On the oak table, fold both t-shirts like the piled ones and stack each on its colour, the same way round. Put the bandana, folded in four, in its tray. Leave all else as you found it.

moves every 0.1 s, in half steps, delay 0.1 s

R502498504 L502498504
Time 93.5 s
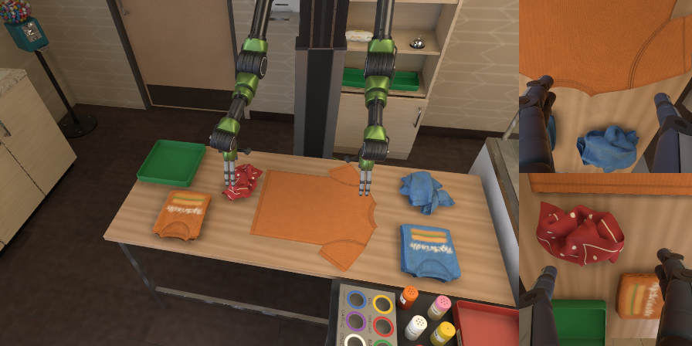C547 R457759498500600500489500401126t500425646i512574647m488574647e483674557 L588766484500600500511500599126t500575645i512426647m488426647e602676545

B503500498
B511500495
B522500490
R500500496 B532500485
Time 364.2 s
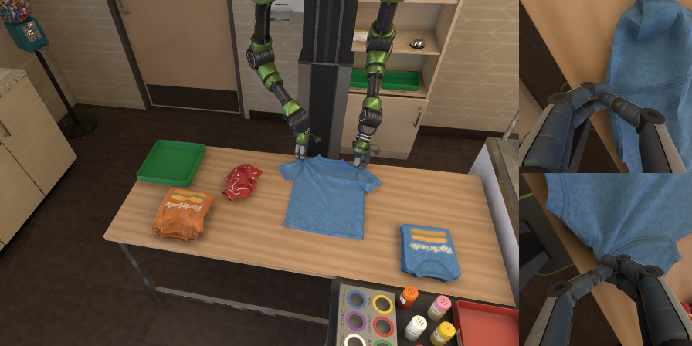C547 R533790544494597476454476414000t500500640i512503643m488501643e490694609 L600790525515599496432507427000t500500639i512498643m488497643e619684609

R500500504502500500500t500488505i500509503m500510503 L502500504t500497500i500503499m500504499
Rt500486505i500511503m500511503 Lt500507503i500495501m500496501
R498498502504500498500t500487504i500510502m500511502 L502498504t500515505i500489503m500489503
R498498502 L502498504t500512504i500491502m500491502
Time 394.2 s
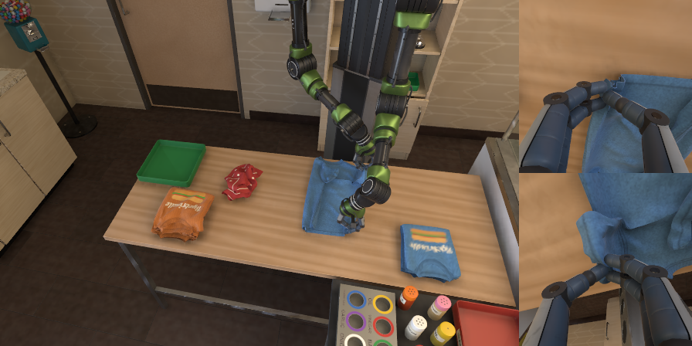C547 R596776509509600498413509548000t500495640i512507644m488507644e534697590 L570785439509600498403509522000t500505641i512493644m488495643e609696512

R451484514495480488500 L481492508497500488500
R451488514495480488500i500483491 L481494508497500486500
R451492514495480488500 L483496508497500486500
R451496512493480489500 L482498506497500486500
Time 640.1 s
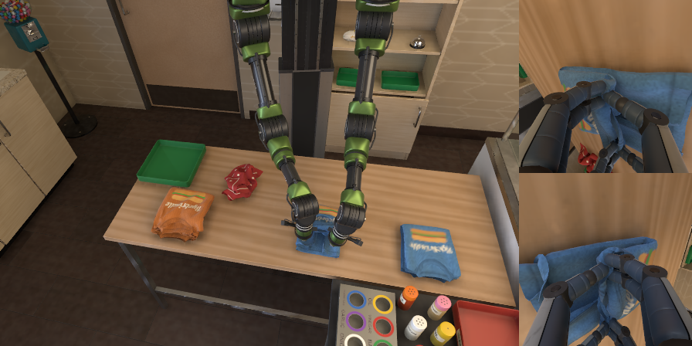C547 R527787441512583554517444581000t500494642i512508645m488509645e500716509 L557787433512583554449552431000t500507642i512491645m488492645e579710498

R498498496482500504500i500508502 L498498496482500504500t500510503i500492501m500492502
R497498492480500504500 L497498492480500504500t500505501
R495498488476500506500t500498500i500502500m500502500 L497498490476500504500i500498500m500498500
R495498484474500506500i500501500 L497498486474500506500i500499500m500499500
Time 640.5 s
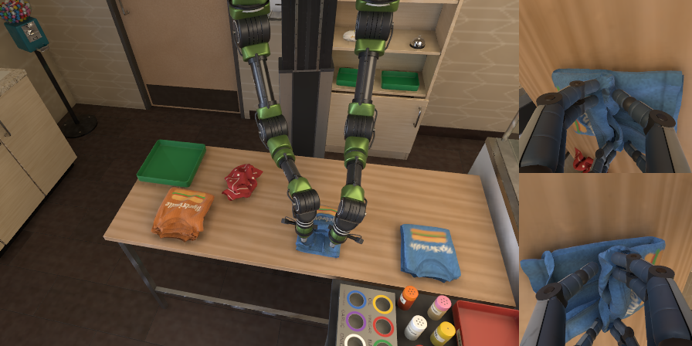C547 R527787440510588545518453587018t500482646i512517647m488516647e500719513 L557787432511588545448544427018t500518646i512483647m488483647e580715503

R492500483472500506500m500501500 L496500482472500506500
R492500481470500507500 L494500480472500506500
R492500479470500507500 L494500478470500507500
R492500479472500506500 L494500478472500506500
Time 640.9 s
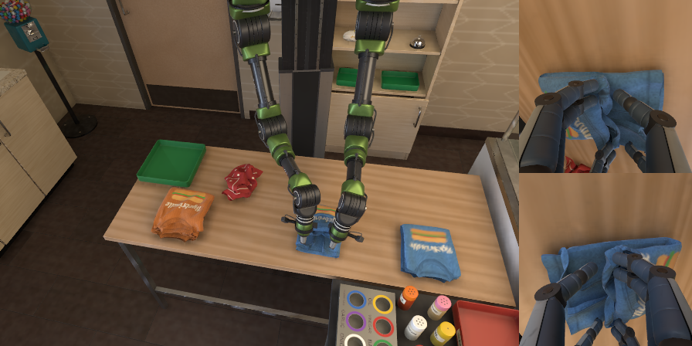C547 R526787437507595532520467593019t500481646i512517647m488517647e499723519 L556787429507594532447531421019t500519646i512482647m488483647e582720509

R492502479474500504500 L494502478474500506500
R492502477476500504500 L494502476476500506500
R492504477476500504500 L494502474476500504500
R494502474476500506500 L496502474476500504500
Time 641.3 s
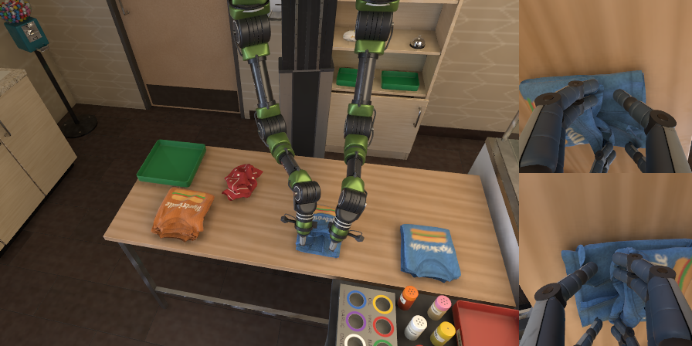C547 R525788433504598518520481596019t500481646i512517647m488517647e499724522 L555788424504598519446518418019t500519646i512482647m488483647e582722513

R492504475478500506500 L494502474478500504500
R492502475480500506500 L494502474478500506500
R492502475480500504500 L494502474480500506500
R492500475480500504500i500501500m500501500 L494502474482500504500t500501500i500499500m500499500
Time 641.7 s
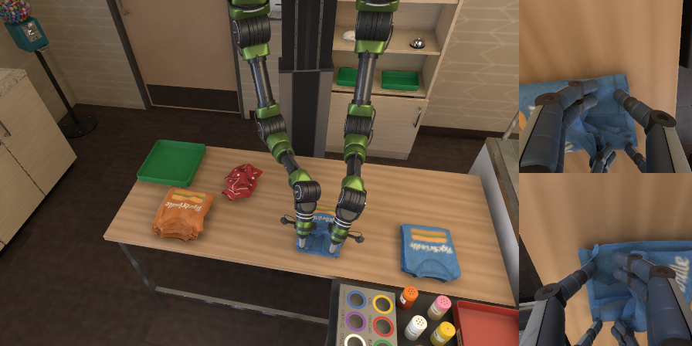C547 R523788428501600507521493598019t500481646i512517647m488517647e499725523 L554788420502600507446507416019t500519646i512482647m488483647e583723515

R492498473482500504500 L494498472482500504500
R492494473484500503500t500499500i500502500m500501500 L492496473482500504500i500499500m500498500
R492490475486500503500i500501500m500501500 L492490475484500503500m500499500
R494486478488500503500t500498500i500502500m500502500 L492486481488500503500t500502500i500498500m500498500
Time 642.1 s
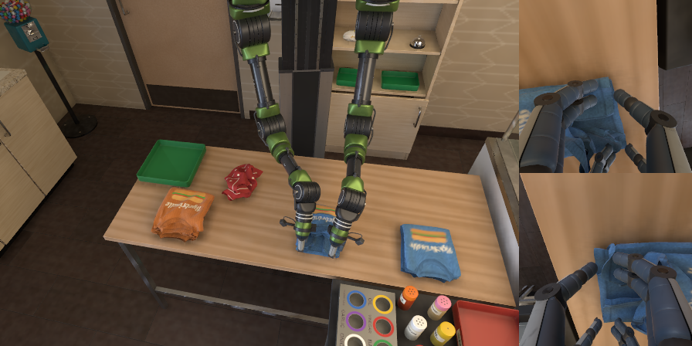C547 R522788424499600499521501598020t500481646i512518647m488518647e498725524 L553788415500600499446499416021t500520646i512482647m488482647e583723515

R495480486 L495480488
R497476494494500501500t500497500i500502500m500503500 L497474494t500503500i500497500m500498500
R498470500i500502500m500502500 L500470498498500500500i500498500m500498500
R500466502t500497500i500503500m500503500 L500466502t500502500i500497500m500497500
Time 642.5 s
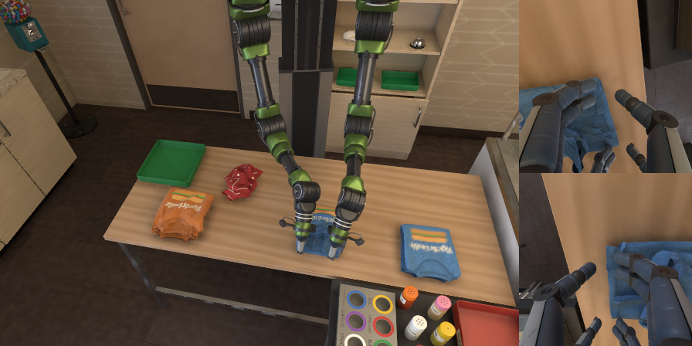C547 R521786421498600494521506598024t500479646i512520647m488520647e498725524 L552786412498600494446494416025t500522646i512480647m488480647e583723515

R500464502 L500464502i500498500
R500468502t500497500i500503500m500503500 L500466502t500502500i500497500m500497500
R500472504502500500500 L500472504i500498500
R501478506t500498500i500502500m500502500 L501478506502500500500t500503500i500498500m500498500
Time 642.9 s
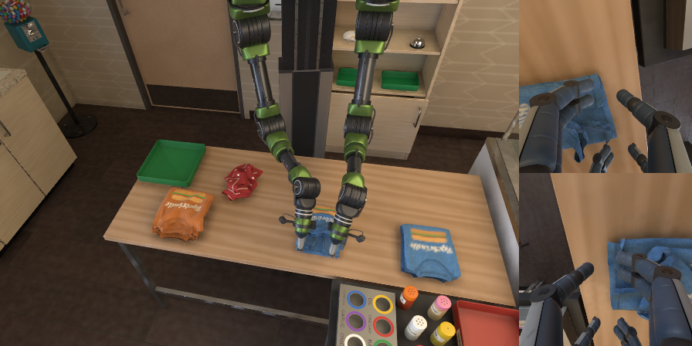C547 R521781421498600493521507598030t500476646i512523647m488523647e498726524 L552781412498600493446493416030t500524646i512477647m488477647e583724515

R501480510504500500500i500502500 L501482510
R503484516504500500500t500498500i500503500m500502500 L501484516504500500500t500503500i500498500m500498500
R506486520506500499500i500502500 L504486520506500497500i500498500m500498500
R506488522506500497500 L504486522506500497500
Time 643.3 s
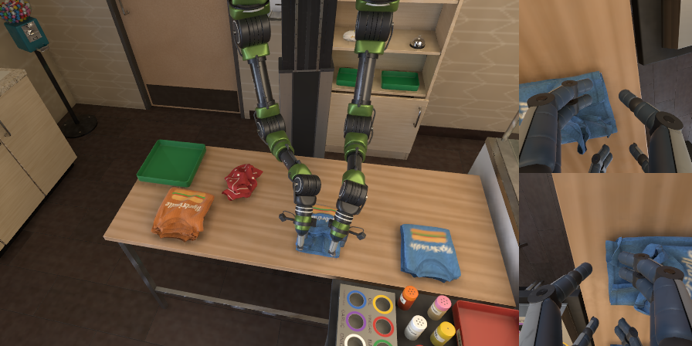C547 R521778422499600495521506598035t500473646i512526647m488525647e498726524 L552778413498600494446494416035t500527646i512475647m488475647e583724516

R504492518 L502492518506500497500
L501494512
L501498506502500500500
R500498504 L500498504
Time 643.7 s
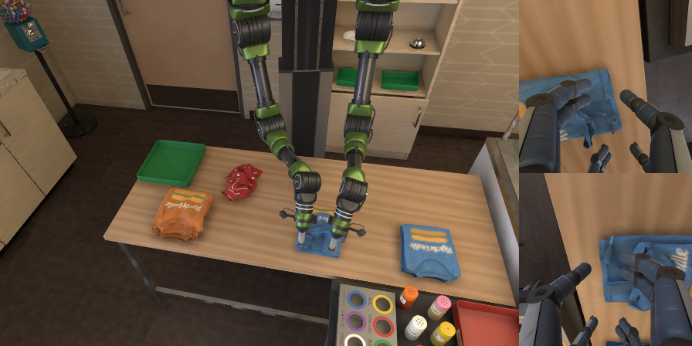C547 R522776424500600497521503598037t500472646i512527647m488526647e498726525 L553776416500600497446497416037t500528646i512473647m488473647e583725517

hold
hold
R503498512504500500500t500499500i500501500m500502500 L501498512502500500500t500501500i500499500m500499500
R504496518506500499500 L504496518506500499500
R504496518 L504496518
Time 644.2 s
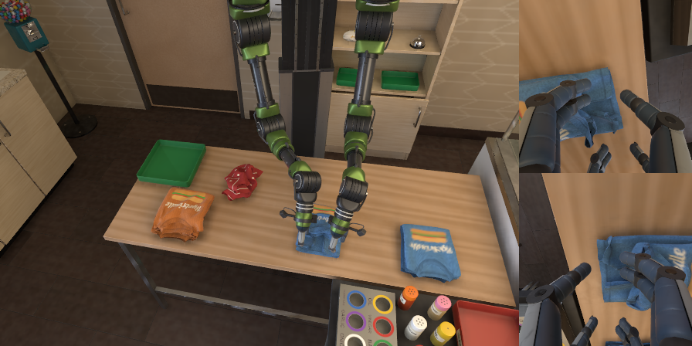C547 R523776426500600499521501598039t500472646i512527647m488528647e498726525 L553776417500600499446499416039t500529646i512473647m488473647e583725517

hold
L501498506
hold
hold
R506498520t500501500i500499500m500499500 L504498520t500498499i500501499m500501499
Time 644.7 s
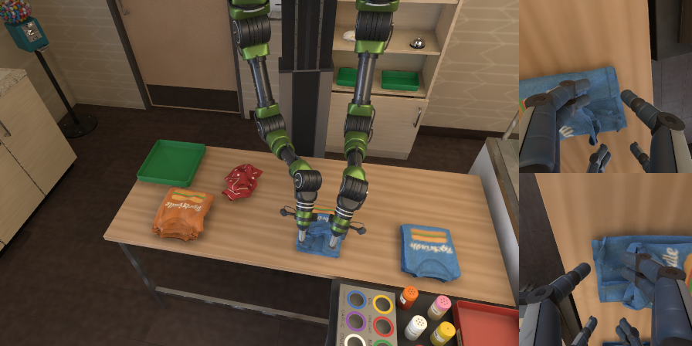C547 R523776427500600500521500598039t500471646i512527647m488528647e498727526 L553776419500600500446500416039t500529646i512473647m488473647e583725517

R511498535t500506498i500495499m500495499 L509498537t500493498i500505499m500505499
R514500549t500504500i500496500m500496500 L513498551t500496500i500504500m500504500
R517498553t500507499i500495499m500495499 L515498555t500494498i500504499m500504499
R517500555t500515495i500488497m500488497 L515498553t500485495i500512497m500512497
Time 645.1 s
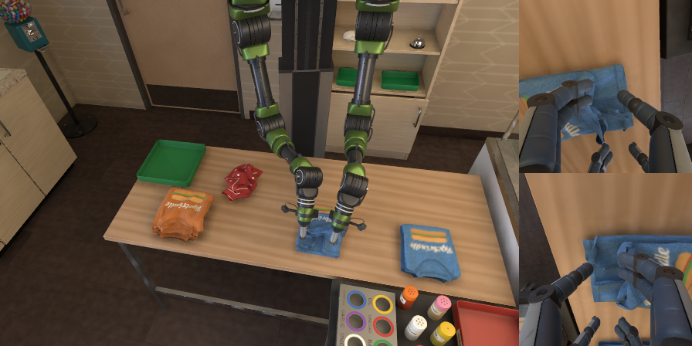C547 R525776432500600500521500598032t500476645i512524647m488525647e498728529 L554776424500600500446500416031t500524645i512476646m488476646e584727521

R517500551t500504500i500495500m500495500 L513500551t500496500i500504500m500504500
R514500547t500501502i500497501m500497501 L512500549t500500502i500502501m500502501
R514500547t500501501i500499500m500499500 L512500547t500503502i500499501m500499501
R514500545t500514494i500489496m500489496 L512500545t500490496i500509497m500509497
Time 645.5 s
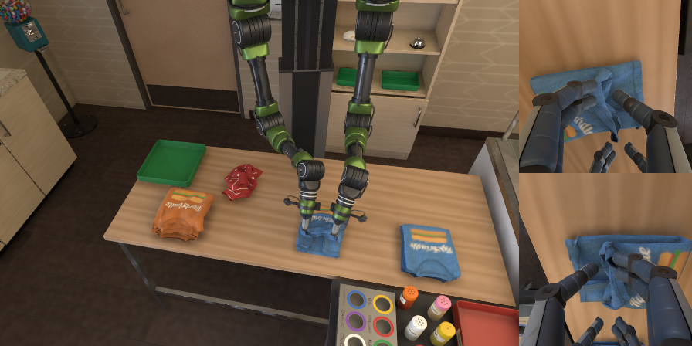C547 R527776439500600500521500598019t500482645i512518646m488518646e497731535 L557776431500600500446500416020t500518645i512481646m488481646e586731529

R512500545t500503500i500496500m500496500 L512500545t500497501i500504501m500504501
R512498543t500499502 L510500541t500499502m500502501
R510500541t500496502 L510500539t500501503i500501502m500501502
R510504539t500510496i500492497m500492497 L510504539t500498500i500502500m500502500
